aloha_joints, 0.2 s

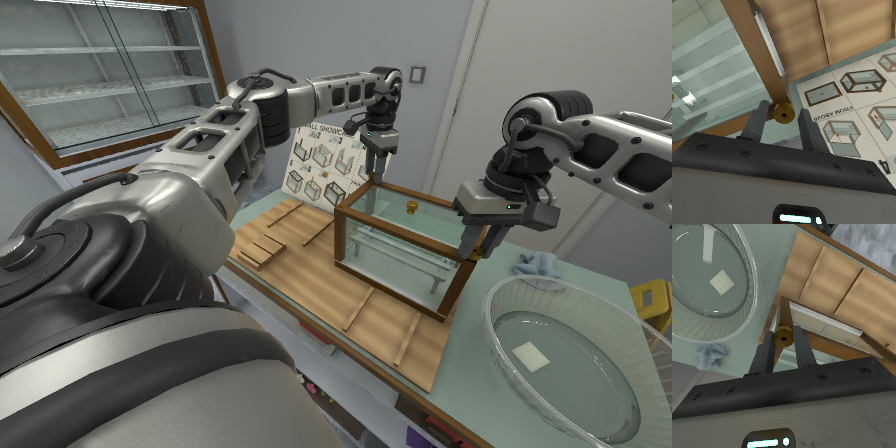R joints 95 -10 -85 57 -88 96 -160, 464 109 232, 0 0 -100, -74 67 0, 25. L joints 102 45 -103 51 -81 92 162, 558 413 231, 0 1 -100, 40 92 1, 42. Torso joints 469. Base. Head 47 39. Camera 98 63 514, 53 57 -63, 74 -68 0
[1.787, 0.788, -1.804, 0.896, -1.409, 1.605, 2.824, 0.38, 1.655, -0.178, -1.482, 1.003, -1.538, 1.675, -2.792, 0.23, 0.469, 0.000, 0.000, 0.000, 0.828, 0.675]

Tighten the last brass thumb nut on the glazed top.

[1.786, 0.788, -1.804, 0.896, -1.410, 1.603, 2.825, 0.38, 1.652, -0.179, -1.485, 1.003, -1.540, 1.674, -2.793, 0.14, 0.469, 0.000, 0.000, 0.000, 0.826, 0.676]
